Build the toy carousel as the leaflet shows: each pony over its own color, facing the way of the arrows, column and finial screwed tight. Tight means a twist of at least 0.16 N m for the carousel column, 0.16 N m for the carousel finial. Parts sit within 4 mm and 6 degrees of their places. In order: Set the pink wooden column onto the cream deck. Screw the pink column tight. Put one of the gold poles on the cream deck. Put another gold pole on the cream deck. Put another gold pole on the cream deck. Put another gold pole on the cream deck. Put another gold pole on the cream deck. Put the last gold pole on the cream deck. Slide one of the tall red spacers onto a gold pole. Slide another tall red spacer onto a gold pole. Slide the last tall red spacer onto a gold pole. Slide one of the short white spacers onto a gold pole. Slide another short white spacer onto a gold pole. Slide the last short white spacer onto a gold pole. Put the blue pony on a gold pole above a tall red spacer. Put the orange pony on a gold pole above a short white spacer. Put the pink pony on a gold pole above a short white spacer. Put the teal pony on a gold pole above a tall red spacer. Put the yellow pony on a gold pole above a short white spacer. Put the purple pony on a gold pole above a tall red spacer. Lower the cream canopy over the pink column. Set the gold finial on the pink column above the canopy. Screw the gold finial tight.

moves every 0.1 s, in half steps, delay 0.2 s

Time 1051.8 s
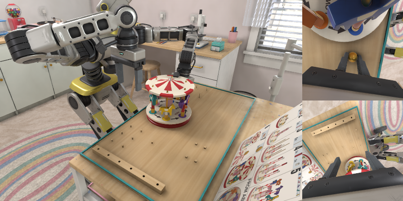C530 R485574404500600500425500567077e416537391 L538628477488598488429500571027e560561553

L500418500
L500404500
L500396498
L500396498e492450498
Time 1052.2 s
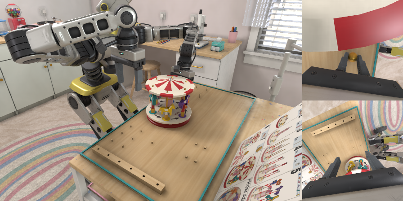C530 R485574404500600500425500567077e416537391 L538617477488598488429500571027e559557554

L494400491e490448488
L488404475e489452471
L479418453500498500500e488458449
L470436433500496500500e484464428
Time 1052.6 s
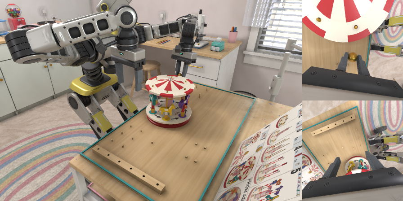C530 R485574404500600500425500567077e416537391 L538595476488598488429500570027e558546554

L463460417500496500500e478470414
L460478411500496500500e472478411
L460490411500496500500e468486412
L463492417498496500500e467492420
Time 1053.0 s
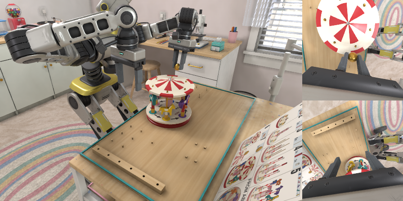C530 R485574404500600500425500567077e416537391 L532580463488599488428499569027e554538539

L473494440e472494444
L485496462498498500500
L494498480
L498500491
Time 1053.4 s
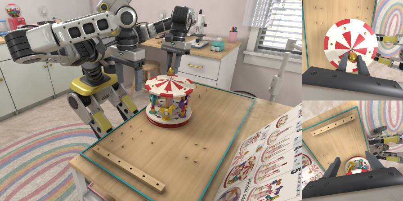C530 R485574404500600500425500567077e416537391 L524578446488599488426499567027e547536522

hold
L500500500
hold
hold
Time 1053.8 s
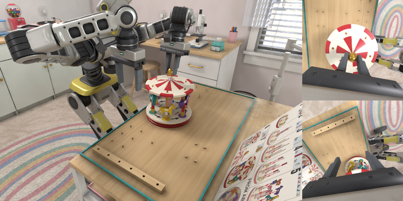C530 R485574404500600500425500567077e416537391 L523578443488598487426500567027e546536519

hold
L500502500497500504500
L500504500493500507500
L500504500493500507500
L500504500495500505500
L498506500
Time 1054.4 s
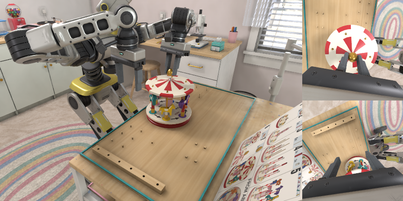C530 R485574404500600500425500567077e416537391 L523579443485598484426500567027e547537521

L500508500
L500514500
L500520500
L500514500
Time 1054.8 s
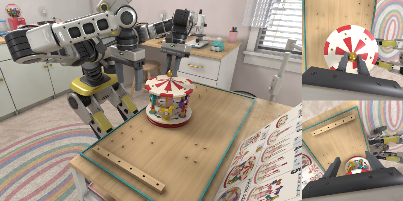C530 R485574404500600500425500567077e416537391 L523580443484597482426500567027e548538522

hold
hold
L498500500498500500500
hold
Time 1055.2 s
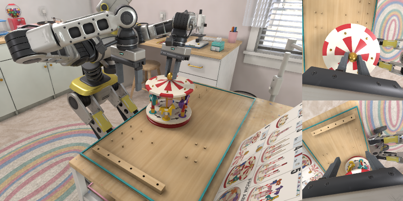C530 R485574404500600500425500567077e416537391 L523583443484597483426499567027e549540522

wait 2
L500502498
hold
L498502500
hold
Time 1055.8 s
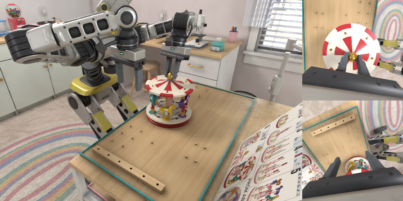C530 R485574404500600500425500567077e416537391 L523583443484597482426500567027e549540522

hold
L498500498500500500514
hold
L500500500
hold
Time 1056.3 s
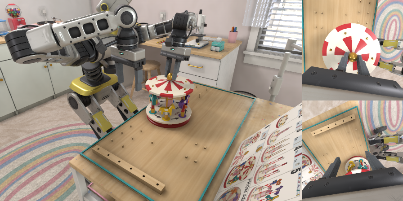C530 R485574404500600500425500567077e416537391 L523583443484597482426500567035e549540522

L502500500505500497500
L500502500512500492500
L500502500517500485500
L500502502520500481500
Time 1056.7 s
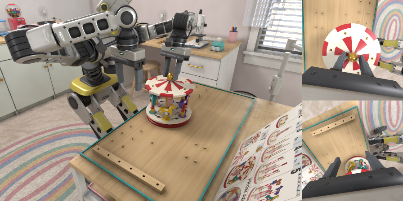C530 R485574404500600500425500567077e416537391 L523583443485597483426500567041e549540521

L500500502518500483500
L500500500513500486500
L500500500510476492500e482482486
L500500500505432497500
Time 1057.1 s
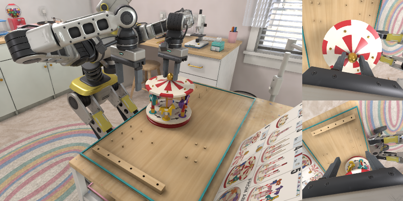C530 R485574404500600500425500567077e416537391 L523584443496600497426500567041e543536514

L500500500500402500500
L500500500500394500500e493482507
L500500500500392500500
L500500500500390500500e489478504
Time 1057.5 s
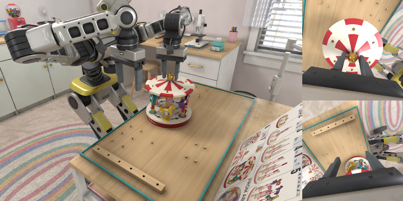C530 R485574404500600500425500567077e416537391 L523584443500600501404500529041e541533513

L500500500500392500500
L500500500500392500500
L500500500498392500500e489478504
L500500500498392500500
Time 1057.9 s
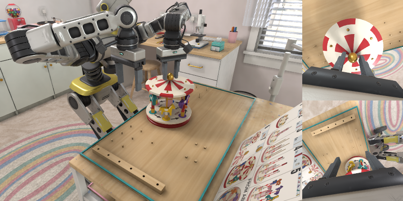C530 R485574404500600500425500567077e416537391 L523584443500600501413500450041e538528513

L500500500500392500500e483476503
L500500500500392502500
L500498500500392500500
L500500500500392500500e480474500
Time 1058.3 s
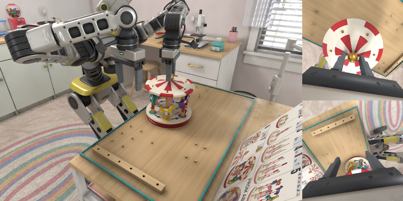C530 R485574404500600500425500567077e416537391 L523584443500600500477500403041e535524514

L500500500500392500500
L500500500500392500500
L500500500500416500500e480482498
L500500500500458500500
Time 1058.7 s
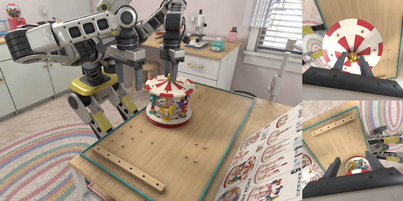C530 R485574404500600500425500567077e416537391 L523584443500600500555500417041e531519514

hold
hold
L500500500500502500478
hold
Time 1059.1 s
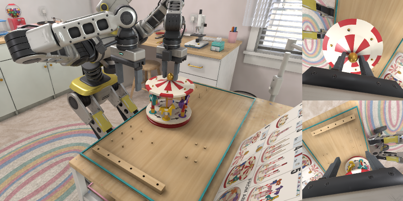C530 R485574404500600500425500567077e416537391 L523584443500600500583500444041e529516514

L500500500
hold
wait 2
L500500500500544500500
L500500500500588500500
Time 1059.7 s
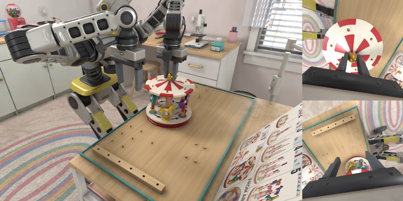C530 R485574404500600500425500567077e416537391 L523584443500600500583500443027e529516514

L500500500500604500500e520520500
L500500500500606500500
L500500500500606500500
L500500500500606500500e515520499
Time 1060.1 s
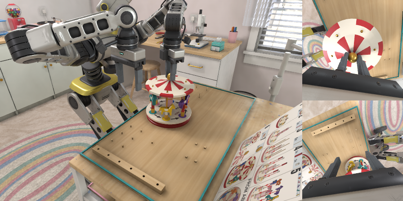C530 R485574404500600500425500567077e416537391 L523584443500600500534500406027e532520514

L500500500500606500500
L500500500500604500500
L500500500500604502500e513520498
L500500500500606500500
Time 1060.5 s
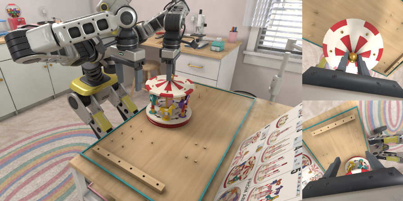C530 R485574404500600500425500567077e416537391 L523584443500600500456500410027e536525514

L500500498500606500500
L500500498500606500500e511518498
L500500500500606500500
L500500500500606500500
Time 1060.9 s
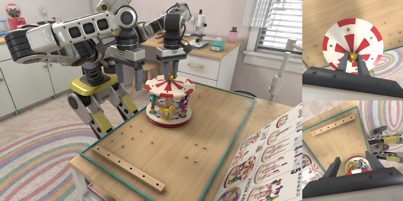C530 R485574404500600500425500567077e416537391 L523584443500600501405500468027e539530513

L500500500500606500500e506516499
L500500500500604500500
L498500498500604500500
L500500500500606502500e505514497
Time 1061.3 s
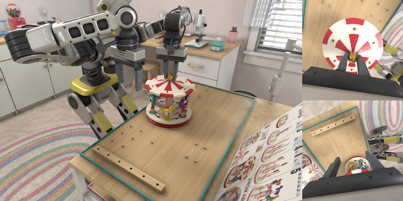C530 R485574404500600500425500567077e416537391 L523584443500600500411500546027e541533513

L500500500500606500500
L498500500500606500500
L498500500500606500500e503512494
L500500500500606500500
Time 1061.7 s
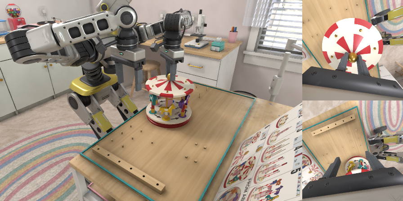C530 R485574404500600500425500567077e416537391 L523584443500600500470500595027e542537512

L500500500500606500500
L500500500500606500500e503512496
L498500500500606500500
L500500500500606500500e501508496
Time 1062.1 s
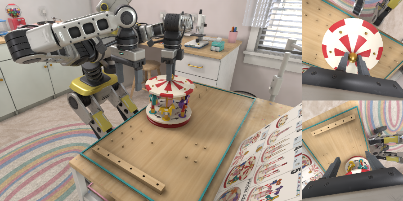C530 R485574404500600500425500567077e416537391 L523584443500600500548500588027e543540512

L500500500500606500500
L500500500500598500500
L500500500500562500500
hold
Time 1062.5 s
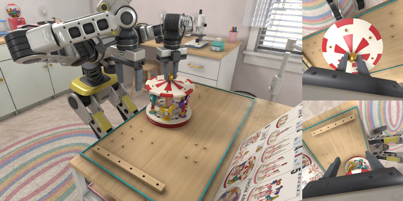C530 R485574404500600500425500567077e416537391 L523584443500600500596500528027e544543511

hold
L500498500500500500500
hold
L500500500500500500512
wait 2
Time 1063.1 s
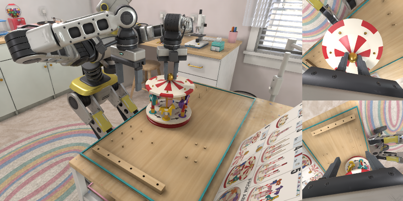C530 R485574404500600500425500567077e416537391 L523584443500600500599500510027e544544511

hold
L500500500500492500500
L500500500500454500500e498488502
L500500500500412500500
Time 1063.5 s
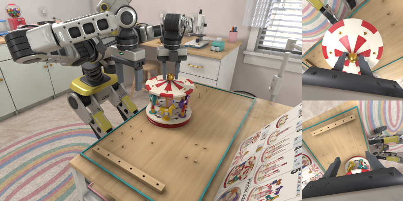C530 R485574404500600500425500567077e416537391 L523584443500600500599500511039e544544511

L500498500500394500500
L500500500500390500500e497486504
L500500500500390500500
L500500500500390500500
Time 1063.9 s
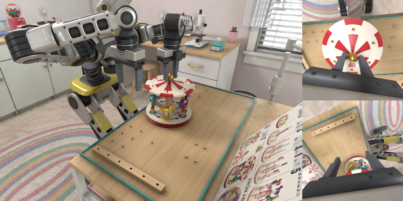C530 R485574404500600500425500567077e416537391 L523584443500600500573500568039e543542511

L500500500500390500500e496486501
L500500500500390500500
L500500500500390500500e495484503
L500500500500390500500
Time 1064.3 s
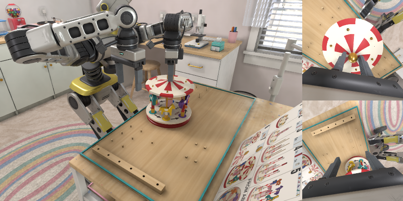C530 R485574404500600500425500567077e416537391 L523584443501600500499500600039e543539512

L500498500500390502500e494482501
L500500502500390502500
L500500500500388500500
L500500500500390500500e491480502
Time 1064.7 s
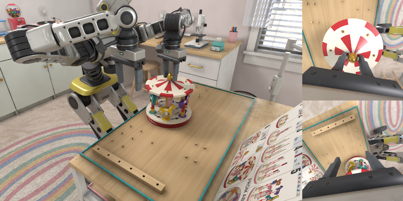C530 R485574404500600500425500567077e416537391 L523584443500600500425500567039e542535512

L500500500500390500500
L498500500500390500500
L500500500500390500500e489478502
L500500500500390500500
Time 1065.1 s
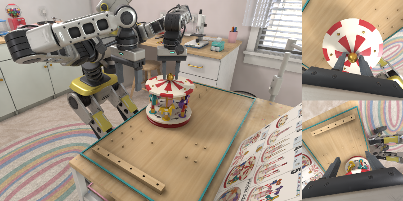C530 R485574404500600500425500567077e416537391 L523584443500600500401500489039e540532513

L500500500500390502500e489478504
L500500500500390502500
L500498500500390500500
L498500500500390500500e483476503
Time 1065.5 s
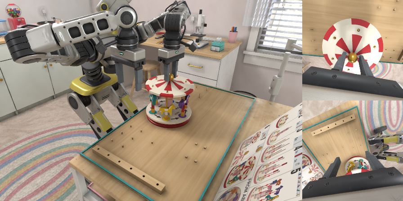C530 R485574404500600500425500567077e416537391 L523584443500600500441500419039e538527514

L500500500500390500500
L500500500500390500500
L500500500500390500500e480474500
L500500500500390500500
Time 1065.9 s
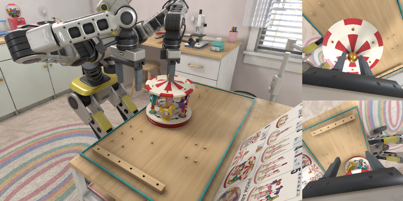C530 R485574404500600500425500567077e416537391 L523584443500600500520500402039e535522514

L500498500500390500500
L502500500500398500500e474478499
L502500500500436500500
hold
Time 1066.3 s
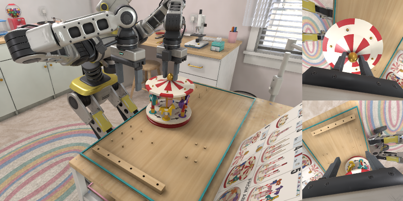C530 R485574404500600500425500567077e416537391 L523584443500600500586500448039e530517514

L500500500500496500500
L500500500500500500480
hold
hold
